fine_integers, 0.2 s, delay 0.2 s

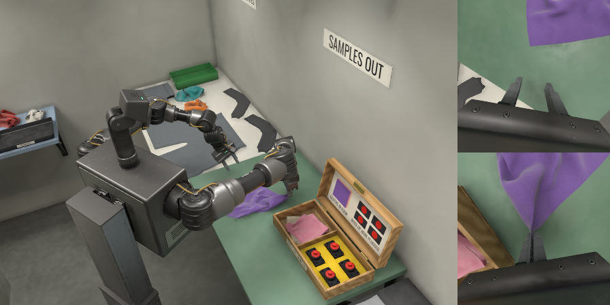R 653 -234 48, 6 0 -100, 62 79 4, 2. L 632 73 102, 26 -21 -94, -90 30 -31, 46. Base. Camera -523 -954 1376, 59 53 -61, 61 -79 -9
65250,-23412,4819,10046,29121,256,243,63193,7267,10159,-17441,24553,-4958,4636,0,0,0

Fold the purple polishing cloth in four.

64962,-24708,5097,10062,29127,258,0,63181,7270,10161,-17439,24552,-4955,4636,-9,-2,0
